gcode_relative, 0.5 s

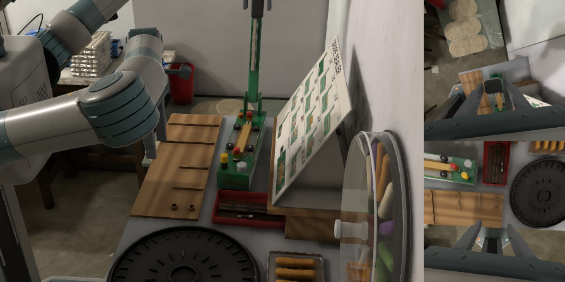R 424 -15 201, 1 0 -100, -12 -99 0, 70. L 651 476 393, 0 0 -100, 99 -12 0, 60. Base. Camera 689 -1047 870, -10 84 -53, 99 10 -3

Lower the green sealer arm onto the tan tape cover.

T1 G91 G1 X-2.4 Y-2.5 Z0.5
T2 G91 G1 X1.1 Y2.2 Z-0.2
